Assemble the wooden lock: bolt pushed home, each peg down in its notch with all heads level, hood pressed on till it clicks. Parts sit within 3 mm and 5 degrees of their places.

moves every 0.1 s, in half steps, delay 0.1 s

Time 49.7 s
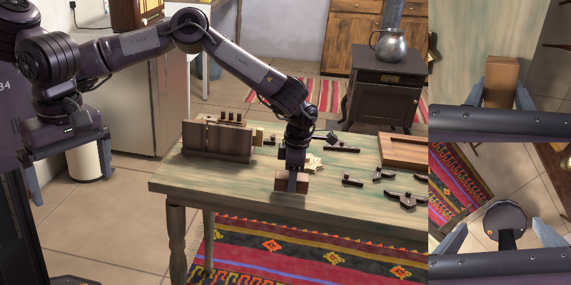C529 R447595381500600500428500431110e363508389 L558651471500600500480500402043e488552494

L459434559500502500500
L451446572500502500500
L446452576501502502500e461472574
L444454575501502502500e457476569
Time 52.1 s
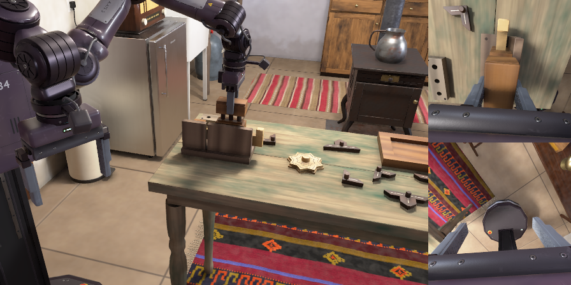C529 R447595381500600500428500431110e363508389 L520626526497600497473496404043e450534536

L498524501
L497516500
L492506497
L488500495
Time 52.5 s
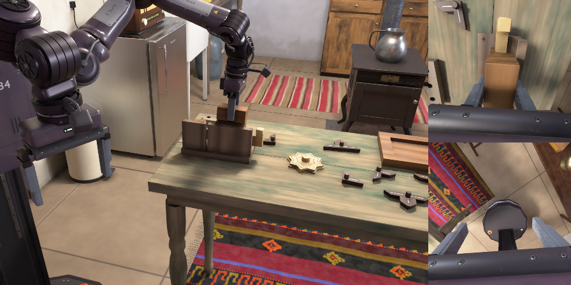C529 R447595381500600500428500431110e363508389 L520630526495600494473493404043e451536537

L492502497505500496500
L495506497509500492500
L496512498506500492500
L497518500502500496500
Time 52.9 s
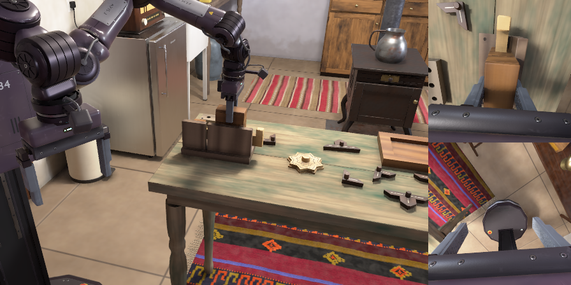C529 R447595381500600500428500431110e363508389 L520632526500600500473500404043e449536538

L497522500
L498526501
L499526498
L497526500
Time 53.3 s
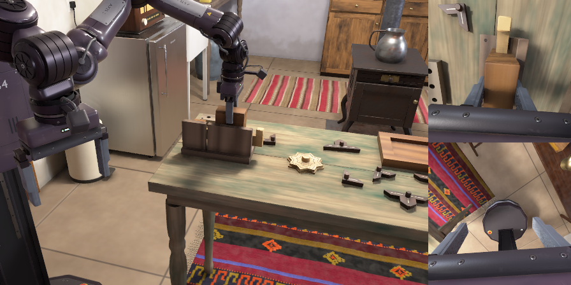C529 R446595381500600500428500431110e364508389 L520632526501600500473500404044e450537538

hold
hold
L497516500
L497506500
L496498501
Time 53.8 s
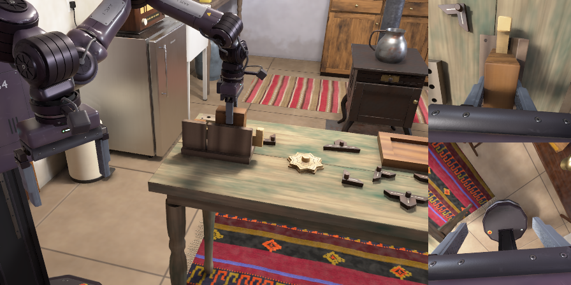C529 R446595381500600500428500431110e364509389 L520632526501600500473500404044e449537538

L497492500
hold
hold
hold
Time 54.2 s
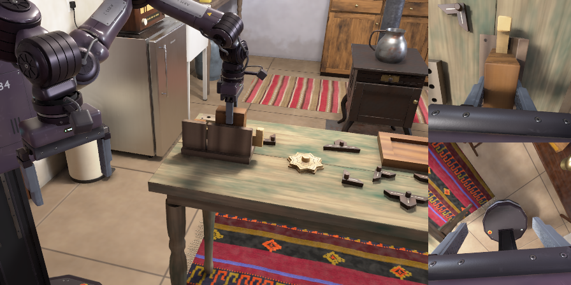C529 R447595381500600500428500431110e363508389 L520632526501600500473500404043e449537538

hold
L497492500500500500525
hold
hold
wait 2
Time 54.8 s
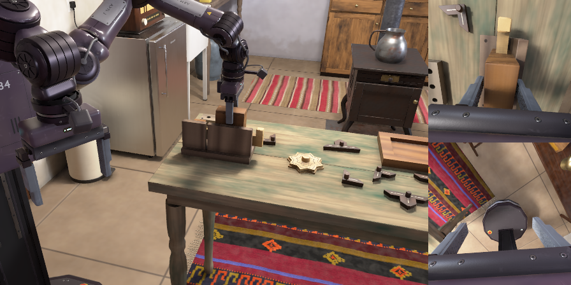C529 R446595381500600500428500431110e363508389 L520631526501600500473500404068e448536538

hold
L497496500
L497478500
L496454501
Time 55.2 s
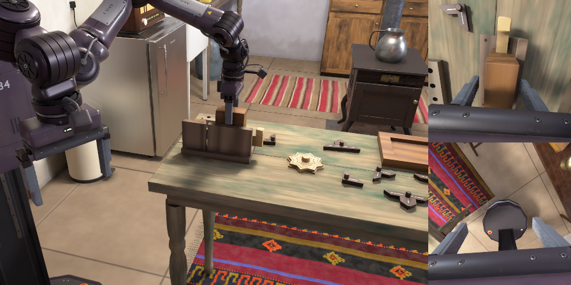C529 R447595381500600500428500431110e363508389 L520630526500600500473500404068e448535538

L496426501
L497408500
L496418498e494464471
L497442500
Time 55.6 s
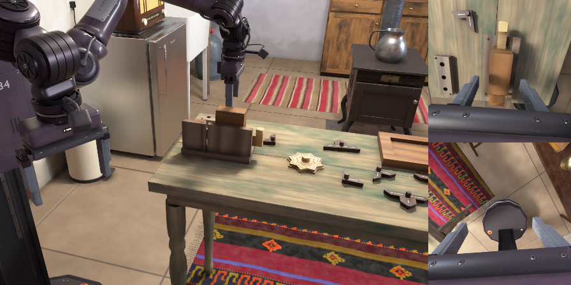C529 R446595381500600500428500431110e363508389 L520612526501600500473500404068e445528534

L497470500
hold
hold
hold
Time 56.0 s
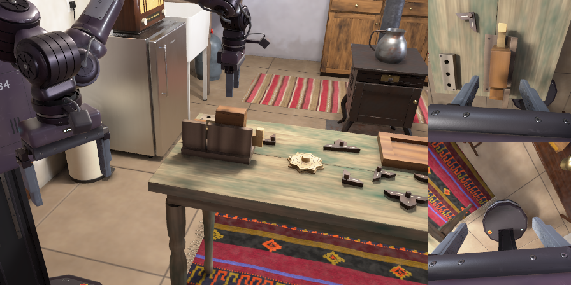C529 R447595381500600500428500431110e363508389 L520609526500600500473500404068e444527532

hold
hold
hold
hold
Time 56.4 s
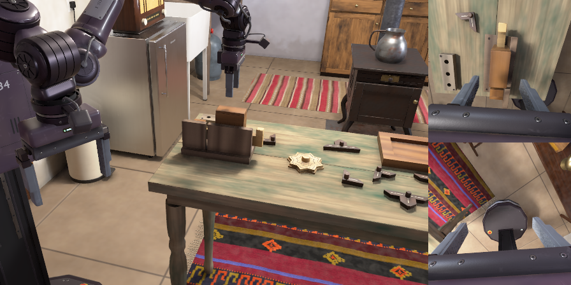C529 R446595381500600500428500431110e363508389 L520609526500600500473500404068e444527532

hold
hold
hold
hold
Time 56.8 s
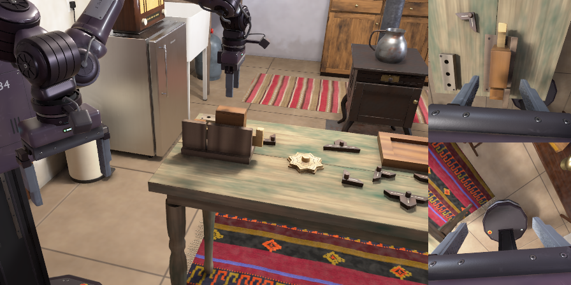C529 R447595381500600500428500431110e363508389 L520609526500600500473500404068e444527532

done
